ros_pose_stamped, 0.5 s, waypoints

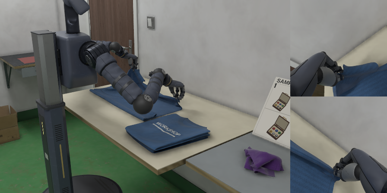R 550 -268 872, 24 0 -97, 97 0 24, 0, tips 15 41 125, 22 52 126, 3 51 125, -12 47 122, -28 49 109. L 574 214 946, 20 0 -98, -98 0 -20, 0, tips 15 -38 125, 22 -52 126, 4 -49 126, -13 -47 121, -28 -48 109. Base. Camera -634 -1620 1489, 55 77 -32, 81 -58 -2
right_pose: {position: {x: 0.5500, y: -0.2678, z: 0.8719}, orientation: {x: 0.702, y: 0.702, z: 0.083, w: 0.084}}
right_gripper: {position: 0.0000}
right_thumb: {thumb_x: 0.0152, thumb_y: 0.0406, thumb_z: 0.1251}
right_index: {index_x: 0.0220, index_y: 0.0516, index_z: 0.1260}
right_middle: {middle_x: 0.0033, middle_y: 0.0507, middle_z: 0.1250}
right_ring: {ring_x: -0.0124, ring_y: 0.0471, ring_z: 0.1216}
right_little: {little_x: -0.0276, little_y: 0.0492, little_z: 0.1092}
left_pose: {position: {x: 0.5739, y: 0.2142, z: 0.9458}, orientation: {x: -0.702, y: 0.705, z: -0.072, w: 0.072}}
left_gripper: {position: 0.0000}
left_thumb: {thumb_x: 0.0150, thumb_y: -0.0379, thumb_z: 0.1252}
left_index: {index_x: 0.0217, index_y: -0.0519, index_z: 0.1262}
left_middle: {middle_x: 0.0043, middle_y: -0.0492, middle_z: 0.1263}
left_ring: {ring_x: -0.0127, ring_y: -0.0473, ring_z: 0.1214}
left_little: {little_x: -0.0279, little_y: -0.0485, little_z: 0.1093}
base: {forward: 0.0000, left: 0.0000, turn_left: 0.000}

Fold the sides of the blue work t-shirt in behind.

right_pose: {position: {x: 0.5161, y: -0.2683, z: 0.8684}, orientation: {x: 0.698, y: 0.698, z: 0.112, w: 0.114}}
right_thumb: {thumb_x: 0.0189, thumb_y: 0.0732, thumb_z: 0.1089}
right_index: {index_x: 0.0188, index_y: 0.0313, index_z: 0.1170}
right_middle: {middle_x: 0.0045, middle_y: 0.0426, middle_z: 0.1207}
right_ring: {ring_x: -0.0124, ring_y: 0.0478, ring_z: 0.1216}
right_little: {little_x: -0.0277, little_y: 0.0494, little_z: 0.1091}
left_pose: {position: {x: 0.4954, y: 0.2144, z: 0.9360}, orientation: {x: -0.701, y: 0.703, z: -0.086, w: 0.087}}
left_thumb: {thumb_x: 0.0173, thumb_y: -0.0602, thumb_z: 0.1169}
left_index: {index_x: 0.0199, index_y: -0.0390, index_z: 0.1211}
left_middle: {middle_x: 0.0041, middle_y: -0.0420, middle_z: 0.1222}
left_little: {little_x: -0.0279, little_y: -0.0484, little_z: 0.1093}
